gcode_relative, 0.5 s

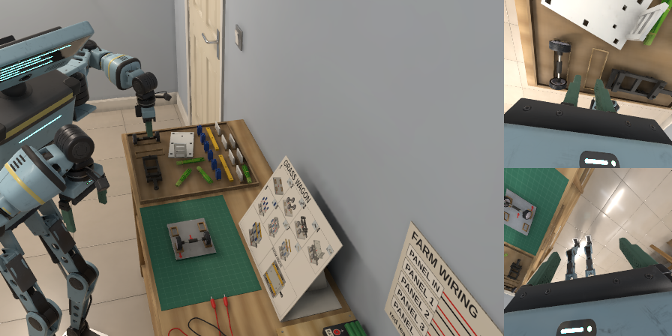R 458 -195 331, 0 0 -100, 0 -100 0, 110. L 160 494 98, 1 0 -100, 67 -75 1, 26. Base. Camera 1217 -944 1220, -32 74 -59, 91 42 5

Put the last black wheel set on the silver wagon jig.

T2 G91 G1 X-45.9 Y41.1 Z-23.8
